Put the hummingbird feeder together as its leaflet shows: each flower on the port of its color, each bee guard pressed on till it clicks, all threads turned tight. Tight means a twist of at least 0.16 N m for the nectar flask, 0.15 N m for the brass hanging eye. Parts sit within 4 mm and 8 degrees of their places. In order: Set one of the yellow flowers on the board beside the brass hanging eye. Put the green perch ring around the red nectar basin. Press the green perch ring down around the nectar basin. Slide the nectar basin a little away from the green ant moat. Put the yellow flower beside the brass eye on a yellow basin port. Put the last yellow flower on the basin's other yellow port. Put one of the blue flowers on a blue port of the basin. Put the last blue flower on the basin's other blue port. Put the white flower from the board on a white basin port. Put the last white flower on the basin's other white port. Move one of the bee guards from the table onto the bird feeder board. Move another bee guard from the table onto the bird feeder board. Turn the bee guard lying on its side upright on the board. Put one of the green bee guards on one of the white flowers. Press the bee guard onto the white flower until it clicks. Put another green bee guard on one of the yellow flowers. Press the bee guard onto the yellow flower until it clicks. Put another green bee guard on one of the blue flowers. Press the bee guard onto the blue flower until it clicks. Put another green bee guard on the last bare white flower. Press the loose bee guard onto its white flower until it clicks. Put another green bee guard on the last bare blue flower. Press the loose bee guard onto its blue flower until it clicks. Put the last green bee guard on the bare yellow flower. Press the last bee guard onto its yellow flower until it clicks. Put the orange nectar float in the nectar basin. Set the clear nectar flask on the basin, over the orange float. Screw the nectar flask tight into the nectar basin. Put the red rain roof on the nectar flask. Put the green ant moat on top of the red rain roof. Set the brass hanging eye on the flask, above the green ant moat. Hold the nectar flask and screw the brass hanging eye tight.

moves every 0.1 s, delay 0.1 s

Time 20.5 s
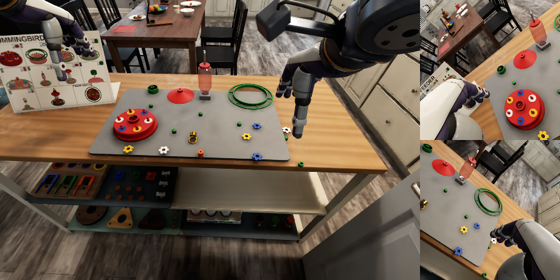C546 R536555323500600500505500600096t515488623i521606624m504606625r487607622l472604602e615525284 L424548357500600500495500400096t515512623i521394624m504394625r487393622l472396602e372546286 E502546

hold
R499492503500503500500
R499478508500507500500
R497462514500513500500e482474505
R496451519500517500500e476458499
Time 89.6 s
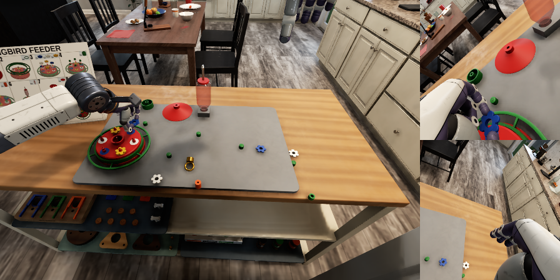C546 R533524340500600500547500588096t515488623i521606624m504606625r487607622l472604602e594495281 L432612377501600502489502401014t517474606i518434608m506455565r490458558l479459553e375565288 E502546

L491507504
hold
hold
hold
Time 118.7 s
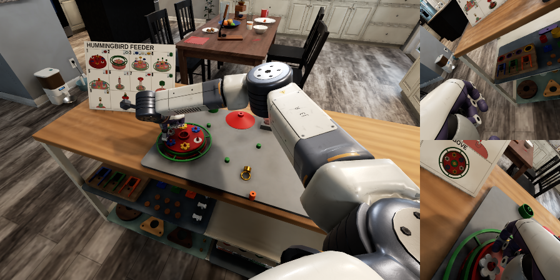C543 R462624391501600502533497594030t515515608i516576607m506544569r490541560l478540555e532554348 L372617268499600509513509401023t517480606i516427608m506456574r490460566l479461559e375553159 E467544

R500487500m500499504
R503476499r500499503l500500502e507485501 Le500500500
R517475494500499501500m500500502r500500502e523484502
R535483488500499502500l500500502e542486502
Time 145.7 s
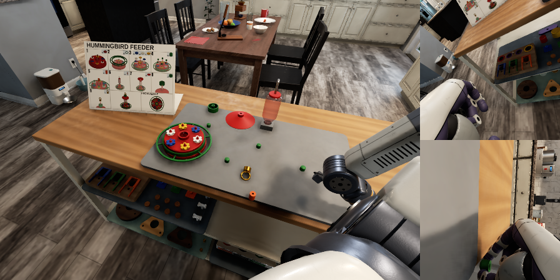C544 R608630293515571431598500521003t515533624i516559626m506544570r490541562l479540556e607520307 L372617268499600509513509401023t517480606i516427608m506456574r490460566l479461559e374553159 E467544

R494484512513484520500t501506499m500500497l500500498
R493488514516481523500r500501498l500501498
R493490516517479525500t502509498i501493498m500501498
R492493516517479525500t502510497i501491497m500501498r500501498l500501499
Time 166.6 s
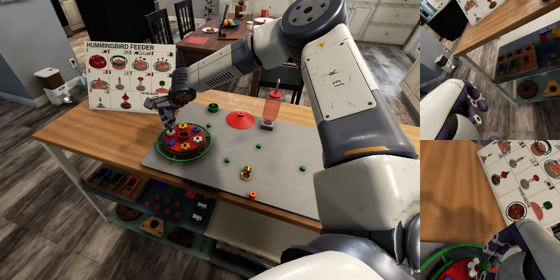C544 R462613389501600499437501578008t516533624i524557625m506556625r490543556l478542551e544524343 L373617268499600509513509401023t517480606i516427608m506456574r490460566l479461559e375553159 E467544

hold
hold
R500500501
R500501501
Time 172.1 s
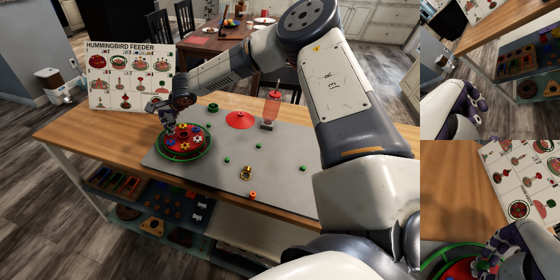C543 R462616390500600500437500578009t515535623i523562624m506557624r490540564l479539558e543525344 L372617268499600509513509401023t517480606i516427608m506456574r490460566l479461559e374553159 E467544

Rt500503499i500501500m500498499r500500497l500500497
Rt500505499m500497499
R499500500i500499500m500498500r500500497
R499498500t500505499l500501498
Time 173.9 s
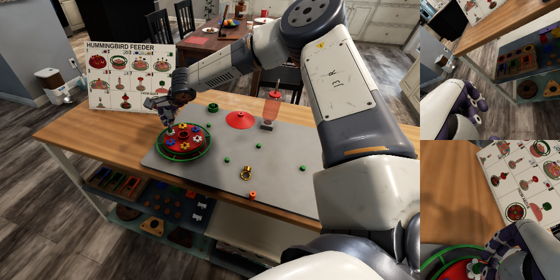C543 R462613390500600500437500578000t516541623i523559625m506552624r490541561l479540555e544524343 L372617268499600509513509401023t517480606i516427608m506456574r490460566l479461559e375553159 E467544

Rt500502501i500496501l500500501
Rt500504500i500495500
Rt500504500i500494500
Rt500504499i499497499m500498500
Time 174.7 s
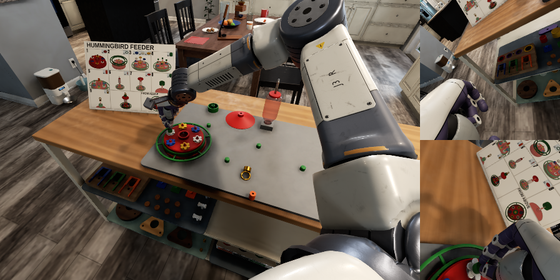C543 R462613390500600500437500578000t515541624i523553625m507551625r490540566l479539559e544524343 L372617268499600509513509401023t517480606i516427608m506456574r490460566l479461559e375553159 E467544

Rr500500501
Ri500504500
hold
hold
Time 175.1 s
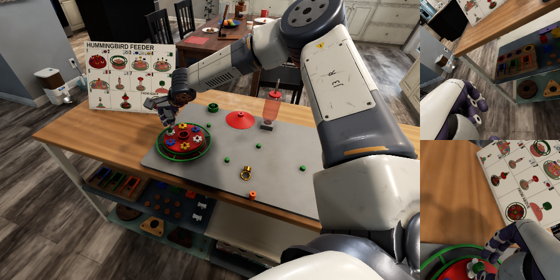C543 R462613390500600500437500578016t515531624i523562625m507563625r490540566l479539559e544524343 L372617268499600509513509401023t517480606i516427608m506456574r490460566l479461559e375553159 E467544

R500502500
R499506499
R499510498
R499511499e500509503
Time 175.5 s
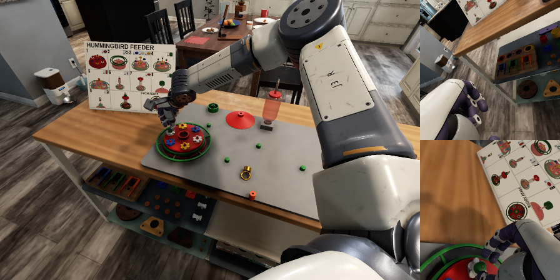C543 R462614390500600500437500578018t515531624i523563625m507563625r490540566l479539559e544524343 L372617268499600509513509401023t517480606i516427608m506456574r490460566l479461559e375553159 E467544

R500508500
hold
R500501500
hold
hold
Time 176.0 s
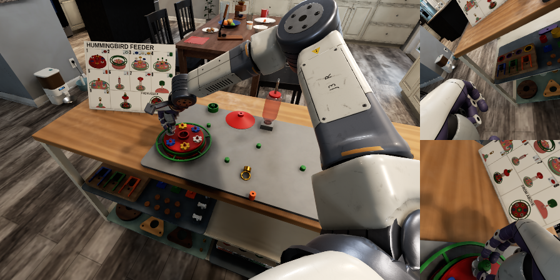C543 R462617390500600500437500578018t515531624i523563625m507563625r490540566l479539559e544527344 L372617268499600509513509401023t517480606i516427608m506456574r490460566l479461559e375553159 E467544

Rt500504500i500498500m500497500
R500501500t500505500i500496500m500495500
R500500500
R500499500t500499500i500496500m500495500
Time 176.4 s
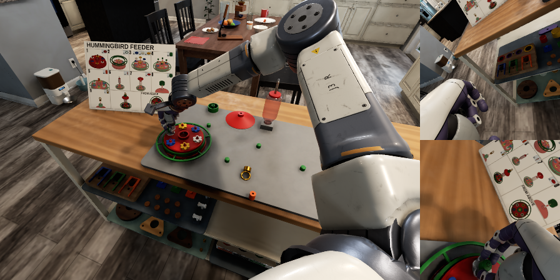C543 R462617390500600500437500578013t515533625i523561625m507560625r490540566l479539559e544527344 L372617268499600509513509401023t517480606i516427608m506456574r490460566l479461559e375553159 E467544

R500497500i500496500m499500500
R500496500t500502499i501500500m500499499
Rt500508498i500498499m500497498r500500499
Rt501512497i499497498m500495498r500500497l500500497
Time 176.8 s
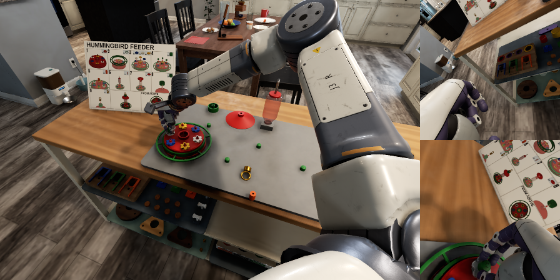C544 R462616390500600500437500578012t515532624i524559625m506560625r490540566l479539559e544526344 L372617268499600509513509401023t517480606i516427608m506456574r490460566l479461559e375553159 E467544

Rt500507499i499498499m500496499l501500497
Rt500506498r500500497
Rt500507498i499497499m499495498r500500497l501501497
R500498500t500508497
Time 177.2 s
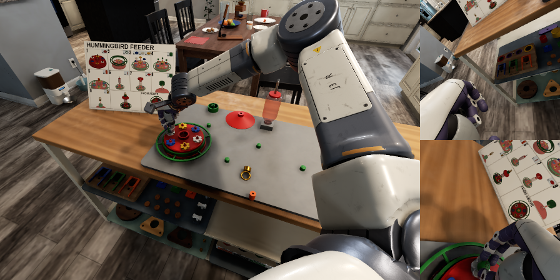C543 R462616390500600500437500578009t515535624i524559625m507559626r490540563l479539557e544526344 L372617268499600509513509401023t517480606i516427608m506456574r490460566l479461559e375553159 E467544

R500496500r500500497
R500496501m500495498r500500497l500500498
R500498500t500504499i500499500m500497499l500500498
Rt500502500m500498499r500501498l500501498
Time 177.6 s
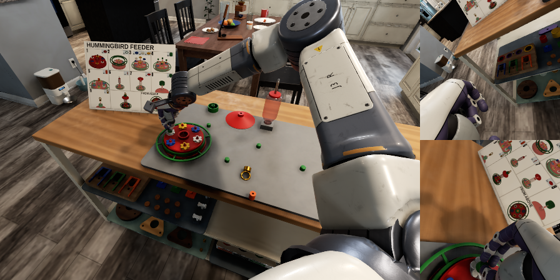C543 R462615390500600500437500578002t515540622i523556624m506557625r490540559l479540554e544526344 L372617268499600509513509401023t517480606i516427608m506456574r490460566l479461559e375553159 E467544

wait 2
R500500500r499501500
R500501500t500499500i500501500m500499499r500500501l500500501
R500502500t500494501i500504501m500503500r500498503l500499503
R500503500t500491501i501506501m501505500r500499506l500499506
R500505500t500491502m501506501l500499506
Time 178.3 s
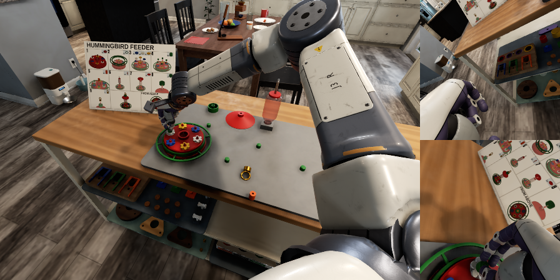C543 R462615390500600500437500578006t515537623i523559625m506559625r490540560l479540554e544526344 L372617268499600509513509401023t517480606i516427608m506456574r490460566l479461559e375553159 E467544

R500507500t500493501m500503500l500499504
Rt500498501i500501500r500500502
R500502500r500500502
Rt500501500
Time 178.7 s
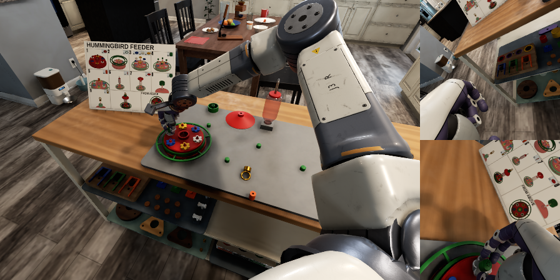C543 R462617390500600500437500578018t515530625i524563625m506563625r490540565l478539559e544527344 L372617268499600509513509401023t517480606i516427608m506456574r490460566l479461559e375553159 E467544

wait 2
Rt500506500i500495500m500496500
hold
Rt500506500i500495500m500495500
Rt500500499i500499500m500498500
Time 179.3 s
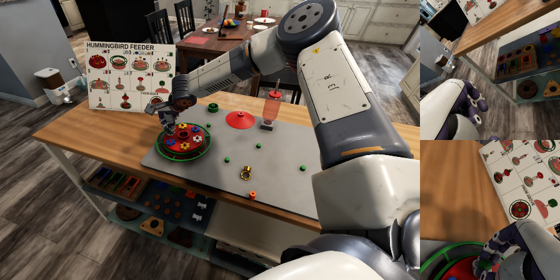C543 R462617390500600500437500578011t515534625i524559626m506560626r490540566l478539559e544527344 L372617268499600509513509401023t517480606i516427608m506456574r490460566l479461559e375553159 E467544

Rt501507498i499497499m500498499r500500499
Rt501514495i498494497m500495497r500500497l501501498
Rt502518494i498492497m500493496
Rr500500497l501501497
R500498500r500500497
R500496500l500500498
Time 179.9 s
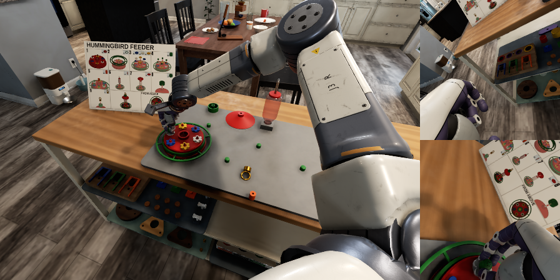C543 R462617389500600500437500578008t515535624i524559625m506559625r490540562l479540556e544527344 L372617268499600509513509401023t517480606i516427608m506456574r490460566l479461559e375553159 E467544

R499495500r500500497l500500498
R499495500
Rr500501497l500501498
hold
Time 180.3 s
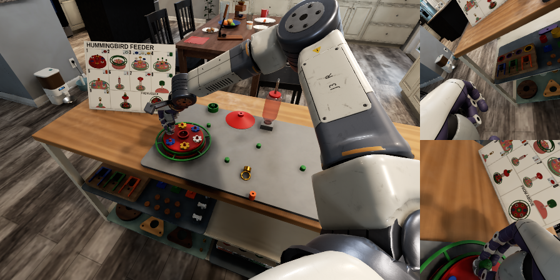C544 R462616389500600500437500578009t515535624i524559625m506559625r490540560l479540554e544526344 L372617268499600509513509401023t517480606i516427608m506456574r490460566l479461559e375553159 E467544

R500499500r500501498l500501498
Rt501512496i499494498m500495498
R500500500t500504499i500498499m500498499r500499500l500499500
R500501500t500499500i500501500m500501500r500500501l500499501
R500502500t500497500i500503500m500503500r500500501
R500500499t500495500i500505500m500505500
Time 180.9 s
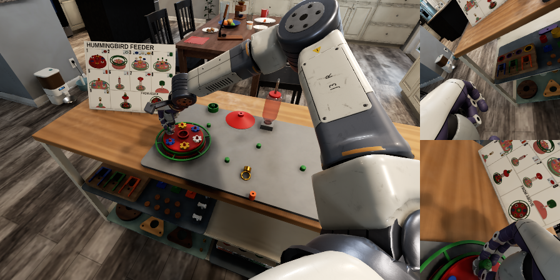C543 R462617390500600500437500578011t515534624i524560625m506560625r490540558l478540553e544526344 L372617268499600509513509401023t517480606i516427608m506456574r490460566l479461559e375553159 E467544

R502489499t500492500i500508500m500509500r500500503l501499503
R508477497m500507500r500499504l501499504
R527473492500501500500i500504500m500503500
R547479485500502500500r500499503l500500504
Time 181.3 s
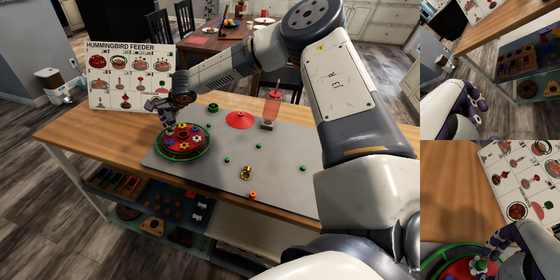C544 R463613389500600500437500578026t515527624i524567625m506568625r490540561l479539556e546524343 L373617268499600509513509401023t517480606i516427608m506456574r490460566l479461559e375553159 E467544

R562485481i500499500l500500502
R566489479499502500500r500500502l500500502
R568492479499503499500r500500502
R568495479499503499500
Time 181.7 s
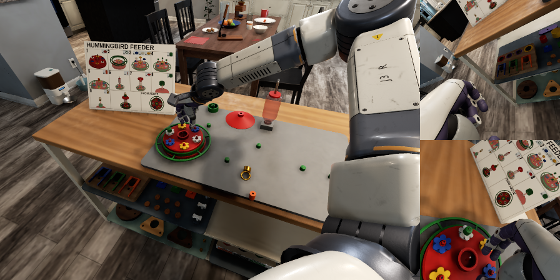C543 R486605382500600500439500580027t515526624i524568625m506568625r490540564l479539559e574520335 L372617268499600509513509401023t517480606i516427608m506456574r490460566l479461559e374553159 E467544

R569497478499503499500r500501501
R567499479499502499500e574541462
R558500482500502499500
R547502485
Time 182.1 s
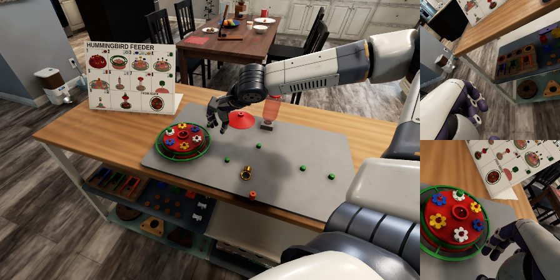C543 R509604374500600500442500582027t515526624i524568625m506568625r491540566l479539559e596528324 L372617268499600509513509401023t517480606i516427608m506456574r490460566l479461559e375553159 E467544

R538502487499501499500
R538503487499501499500e525602464
R542503487499501499500e514601459
R548504486499502499500e507581455
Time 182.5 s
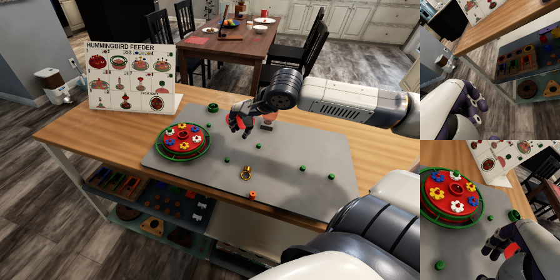C543 R527604368500600500444500583027t515526624i524568625m506568625r491540566l479539559e614570306 L373617268499600509513509401023t517480606i516427608m506456574r490460566l479461559e375553159 E467544

R554505484500502499500e503563450
R562506481500503498500
R567507479499503498500
R569508479499503498500
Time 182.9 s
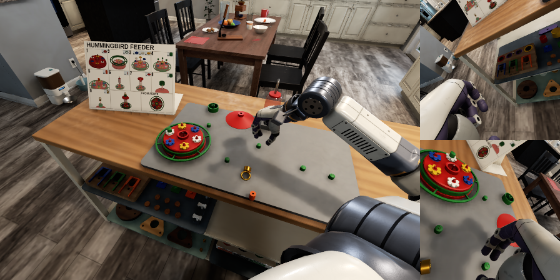C543 R545606362500600500445500584027t515526624i524568625m506568625r491540566l479539559e615589291 L372617268499600509513509401023t517480606i516427608m506456574r490460566l479461559e375553159 E467544

R569510479499502499500
R569511479499502499500
R569511479499503499500
R569512479
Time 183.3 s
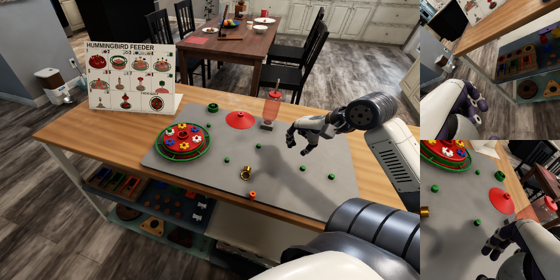C543 R574609353500600500448501586027t515526624i524568625m506568625r491540566l479539559e612602265 L372617268499600509513509401023t517480606i516427608m506456574r490460566l479461559e375553159 E467544

R563512480499503499500
R554512483
R537508488
R518504494
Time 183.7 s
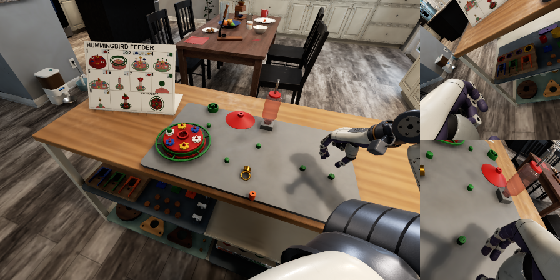C543 R595613346501600499451501587027t515526624i524568625m506568625r491540566l479539559e610604256 L372617268499600509513509401023t517480606i516427608m506456574r490460566l479461559e375553159 E467544

R505501499
R500501501500501499500
hold
hold
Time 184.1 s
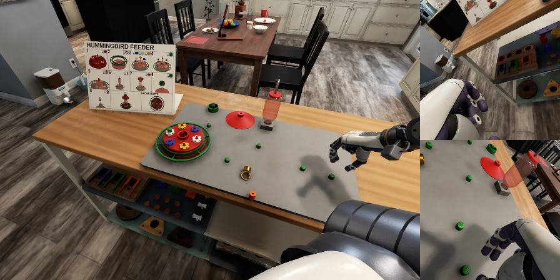C543 R600615345501600499452502587027t515526624i524568625m506568625r491540566l479539559e610604254 L372617268499600509513509401023t517480606i516427608m506456574r490460566l479461559e375553159 E467544

R497510497500504500500
R494521495500508500500
R494528495500508500500
R497526498
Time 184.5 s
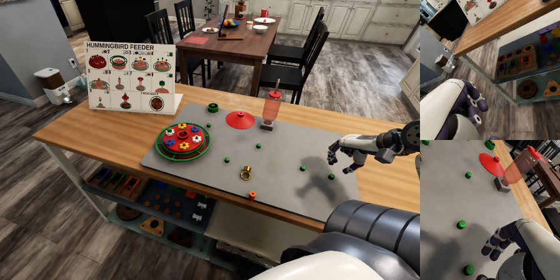C543 R599618344502600499456502590027t515526624i524568625m506568625r491540566l479539559e608606251 L372617268499600509513509401023t517480606i516427608m506456574r490460566l479461559e375553159 E467544

R499522500500502500500
R500517500
R500511500
hold
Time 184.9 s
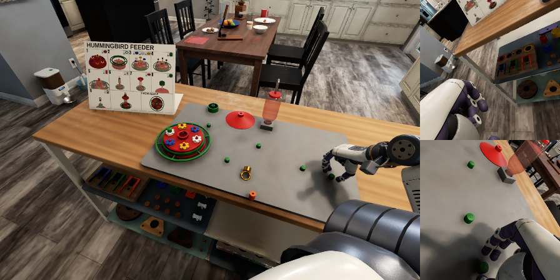C543 R598627343502600499460502592027t515526624i524568625m506568625r491540566l479539559e605609248 L372617268499600509513509401023t517480606i516427608m506456574r490460566l479461559e375553159 E467544

hold
hold
Rt500505500i500495500m500496500
hold
R501499500t500505500i500494500m500496500
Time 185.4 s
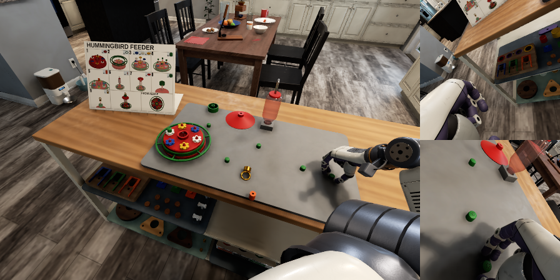C543 R598628343502600499460502592026t515526624i524567626m506567625r491540566l479539559e604610248 L372617268499600509513509401023t517480606i516427608m506456574r490460566l479461559e375553159 E467544

Rt500505500i500494500m500496500
Rt500504500i500494500m500496500
Rt500504500i500494500m500496500
Rt501500500i499498500m500495500
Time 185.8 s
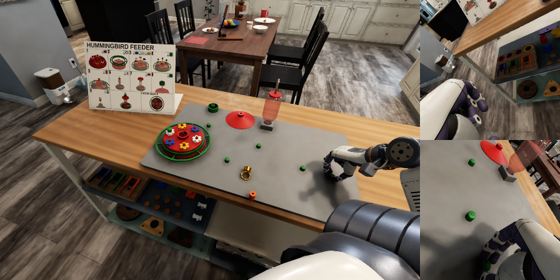C543 R598628343502600499460502592013t515533625i524559626m506562625r491540566l479539559e605609248 L372617268499600509513509401023t517480606i516427608m506456574r490460566l479461559e375553159 E467544

Rm500495500
Rt501502499i499497499m500500499
Rt500509498i499494498m500500499
Rt500514496i499492497m500498498r500500497l500500497
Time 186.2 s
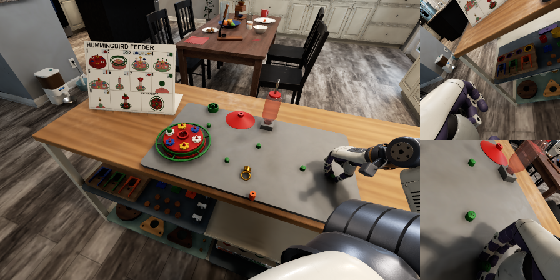C543 R598628343502600499460502592012t515531625i524558626m506558625r491540566l479539559e605609248 L372617268499600509513509401023t517480606i516427608m506456574r490460566l479461559e375553159 E467544

Ri499493498m500496499l501500497
R498496501t502510497i499494498m500496499
R496489501r499500497l501501498
R485484506l500500498
